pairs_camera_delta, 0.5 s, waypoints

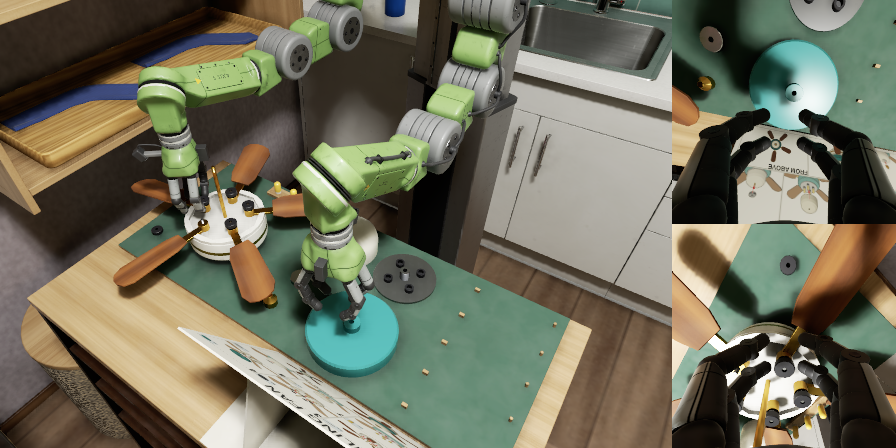R -301 -51 1045, 3 72 70, -6 -69 72, 31, tips 18 -23 147, 18 24 147, -18 24 147, -18 -24 147. L -1 125 806, 3 72 69, 91 26 -31, 31, tips 19 23 146, 18 -24 147, -18 -23 146, -18 24 147. Base. Camera 786, -3 -72 -69

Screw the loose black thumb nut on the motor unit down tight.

R: position x=+2 y=+5 z=-5 rotation rx=-0.7 ry=-14.6 rz=-13.9 grip=-22 thumb thumb_x=+0 thumb_y=+13 thumb_z=-3 index index_x=+0 index_y=-16 index_z=-4 middle middle_x=+0 middle_y=-16 middle_z=-4 ring ring_x=+0 ring_y=+16 ring_z=-4 | L: position x=+0 y=+0 z=+0 grip=+1 index index_x=+0 index_y=+0 index_z=+0 middle middle_x=+0 middle_y=+0 middle_z=+0 ring ring_x=+0 ring_y=+0 ring_z=-1 | base forward=+0 left=+0 turn_left=+0.0
